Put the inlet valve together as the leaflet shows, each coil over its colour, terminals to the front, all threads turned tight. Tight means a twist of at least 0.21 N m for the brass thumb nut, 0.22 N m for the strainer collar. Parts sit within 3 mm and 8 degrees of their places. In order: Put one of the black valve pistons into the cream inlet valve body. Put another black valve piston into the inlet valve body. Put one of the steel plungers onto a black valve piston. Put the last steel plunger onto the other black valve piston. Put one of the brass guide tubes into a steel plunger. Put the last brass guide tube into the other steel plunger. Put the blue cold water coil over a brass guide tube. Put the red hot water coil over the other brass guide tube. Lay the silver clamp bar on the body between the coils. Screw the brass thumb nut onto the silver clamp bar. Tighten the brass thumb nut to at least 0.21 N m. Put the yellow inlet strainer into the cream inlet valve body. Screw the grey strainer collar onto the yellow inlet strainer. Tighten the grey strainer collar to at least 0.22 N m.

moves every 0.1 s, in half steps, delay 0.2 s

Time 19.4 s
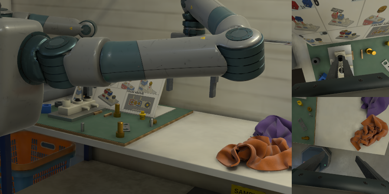C513 R536571574500600500586500449128e553530495 L443605696500600500587500450017e358532690

hold
hold
L498500499
hold
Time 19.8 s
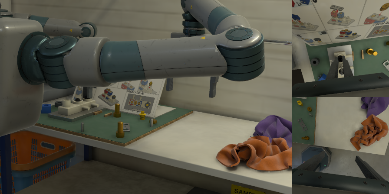C513 R536571574500600500586500449128e553530495 L443606696500600500587500450017e359533690

hold
L498500499500502500513
hold
hold
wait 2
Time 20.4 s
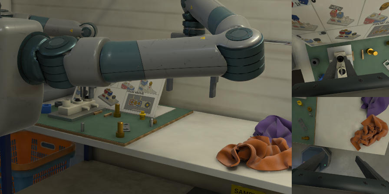C513 R536571574500600500586500449128e553530495 L443607696500600500586500449030e359533690

hold
L496482500
L498464499501500498505
L501432498e503460495
L507410492
L527406476
